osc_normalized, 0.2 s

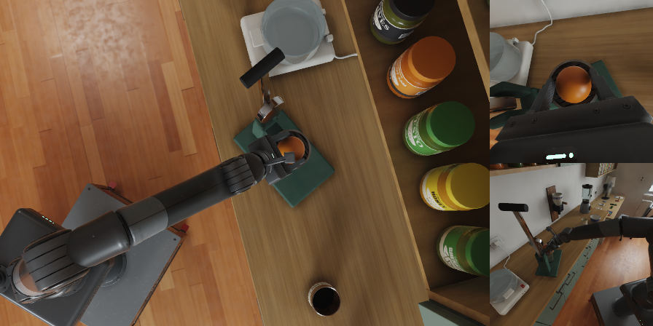R 679 -420 185, 64 -38 -67, -51 -86 0, 68. Camera 482 -384 1383, 9 4 -100, 50 -86 1

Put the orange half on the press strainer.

[0.000, 0.000, 0.000, 0.000, 0.000, 0.000, -0.57]
